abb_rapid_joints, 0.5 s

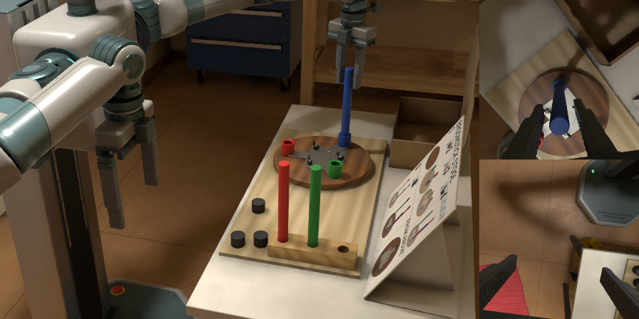R joints 99 81 -66 140 -63 109 -115, 331 -389 330, 0 0 -100, 2 100 0, 128. L joints 93 61 -84 95 92 -98 -85, 602 435 241, 0 0 -100, 87 -50 0, 46. Torso joints 661. Base. Camera 776 -1236 944, -25 83 -50, 96 27 -2
T_ROB_R: MoveAbsJ [98.9,81.1,-65.9,140.0,-63.0,109.0,-114.8], vmax, fine, tool0;
T_ROB_R: g_MoveTo 128.0;
T_ROB_L: MoveAbsJ [92.5,60.9,-83.6,95.5,91.9,-98.3,-85.1], vmax, fine, tool0;
T_ROB_L: g_MoveTo 45.8;
Set_torso [661.1];
Set_base [0.0,0.0,0.0];

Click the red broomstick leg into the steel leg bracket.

T_ROB_R: MoveAbsJ [98.8,81.2,-65.9,140.0,-63.1,108.9,-114.9], vmax, fine, tool0;
T_ROB_L: MoveAbsJ [102.0,57.5,-82.4,93.4,97.6,-107.0,-82.2], vmax, fine, tool0;
